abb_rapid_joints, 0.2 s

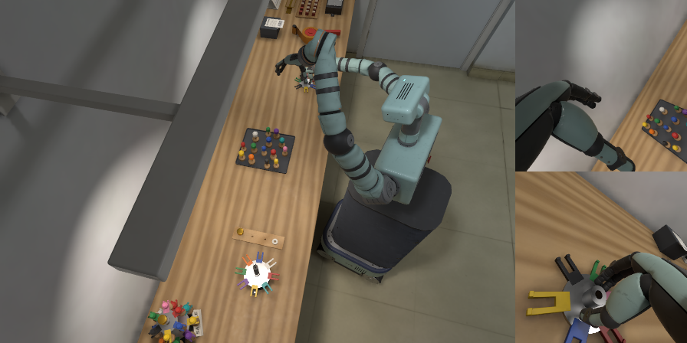R joints 64 59 -63 49 91 -44 32, 670 -453 20, 2 9 -100, 98 -22 0, 36, tips 12 15 104, 18 64 105, 3 64 105. L joints 151 45 -83 49 149 -131 84, 487 111 641, 0 0 -100, -100 0 0, 81, tips 13 10 103, 18 -89 104, 3 -90 105. Torso joints 223. Base. Camera 112 891 1498, 29 -40 -87, -86 -51 -6
T_ROB_R: MoveAbsJ [64.3,59.0,-63.4,48.8,90.7,-43.7,32.1], vmax, fine, tool0;
T_ROB_R: g_MoveTo 36.4;
T_ROB_R: Set_thumb [12.5,14.8,104.4];
T_ROB_R: Set_index [17.7,63.9,105.4];
T_ROB_R: Set_middle [3.0,63.6,105.3];
T_ROB_L: MoveAbsJ [151.2,45.5,-83.0,48.8,149.3,-130.6,84.4], vmax, fine, tool0;
T_ROB_L: g_MoveTo 80.6;
T_ROB_L: Set_thumb [12.7,10.3,103.3];
T_ROB_L: Set_index [17.8,-89.0,104.3];
T_ROB_L: Set_middle [3.4,-89.5,105.2];
Set_torso [222.6];
Set_base [0.0,0.0,0.0];

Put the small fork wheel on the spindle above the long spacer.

T_ROB_R: MoveAbsJ [64.3,59.0,-63.4,48.8,90.8,-43.8,32.0], vmax, fine, tool0;
T_ROB_R: g_MoveTo 36.8;
T_ROB_R: Set_thumb [12.5,14.9,104.4];
T_ROB_R: Set_middle [3.0,63.7,105.2];
Set_base [-0.1,-0.1,0.0];
